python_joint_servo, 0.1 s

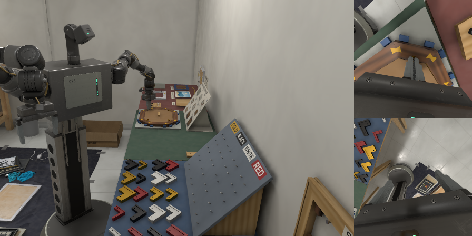R joints 146 46 -132 113 -78 34 147, 449 -374 1172, 0 0 -100, 0 -100 0, 110. L joints 80 137 -124 76 -51 16 32, -164 744 853, 0 0 -100, 2 100 0, 3. Torso joints 759. Base. Camera 1447 -756 1643, -61 70 -37, 74 67 5
right.servo_j([2.548, 0.800, -2.307, 1.972, -1.368, 0.593, 2.557])
right.gripper.move(0.110)
left.servo_j([1.399, 2.382, -2.171, 1.331, -0.887, 0.276, 0.560])
left.gripper.move(0.003)
torso.move(0.759)
base.move(0.000, 0.000, 0.000)

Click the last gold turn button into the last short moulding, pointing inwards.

right.servo_j([2.548, 0.798, -2.306, 1.973, -1.368, 0.593, 2.560])
left.servo_j([1.406, 2.379, -2.178, 1.325, -0.885, 0.277, 0.558])
left.gripper.move(0.000)
